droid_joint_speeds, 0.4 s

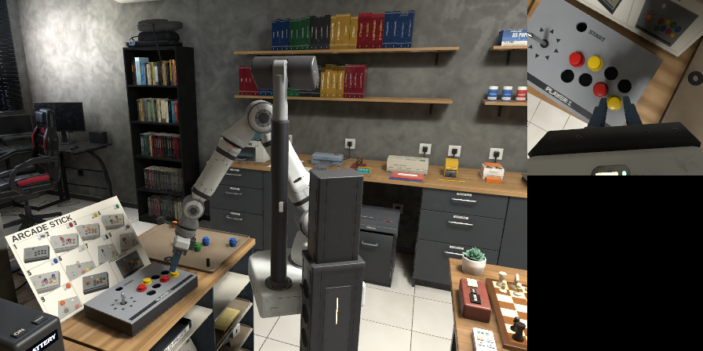R joints -89 21 127 -1 12 1, 72 486 887, 1 35 -94, 100 -3 0, 29. Torso joints 460. Base. Camera -1149 393 1533, 95 -17 -27, -18 -98 0

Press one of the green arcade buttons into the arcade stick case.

[0.43, -0.11, 0.07, -0.02, 0.06, 0.03, 0.66, 0.000, 0.000, 0.000, 0.000]
